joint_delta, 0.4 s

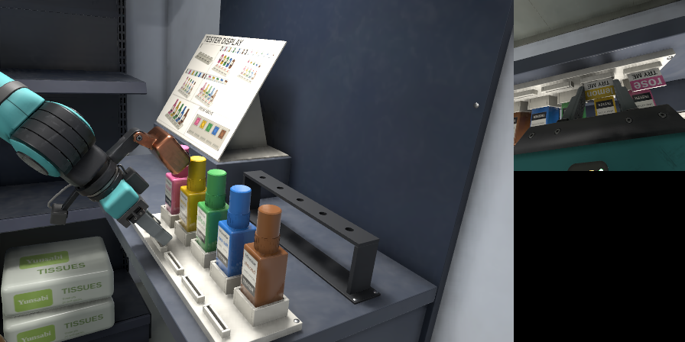R joints 16 -12 131 46 35 -71, 604 -57 841, 62 26 -74, -39 92 0, 49. Camera 650 -708 1165, 17 94 -31, 99 -15 9

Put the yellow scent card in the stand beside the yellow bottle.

R500500500500500500511
